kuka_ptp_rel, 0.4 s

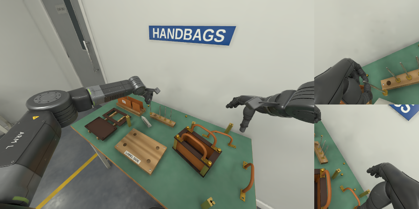R joints 119 80 -98 131 -111 72 -126, 423 -307 1103, 17 0 -99, 99 0 17, 96, tips 15 -12 123, 21 106 124, 4 106 125, -13 107 122, -28 104 102. L joints 95 23 -99 70 67 -49 43, 669 78 987, 10 -3 -99, -96 26 -10, 0, tips 18 -36 106, 19 -53 108, 6 -45 62, -11 -43 56, -22 -41 51. Torso joints 304. Base. Camera 96 2 1409, 79 4 -61, 4 -100 0

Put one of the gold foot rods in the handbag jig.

R: PTP_REL {A1 -0.17, A2 0.09, A3 -0.12, A4 -0.06, A5 -0.14, A6 -0.22, A7 -0.06}
L: PTP_REL {A1 0.44, A2 12.25, A3 -2.08, A4 19.30, A5 -7.45, A6 -1.46, A7 9.46}
L: GRIP(0.3)
SET_torso({t1 0.9})
